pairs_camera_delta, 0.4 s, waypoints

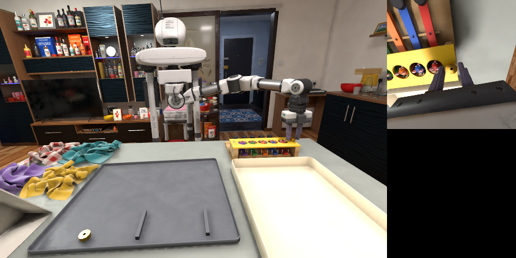R 453 37 795, 4 94 33, 100 -6 4, 33. Base. Camera 411, -4 -94 -33

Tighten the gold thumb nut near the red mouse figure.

position x=+0 y=+0 z=+1 rotation rx=-0.4 ry=-5.7 rz=-1.9 grip=-33
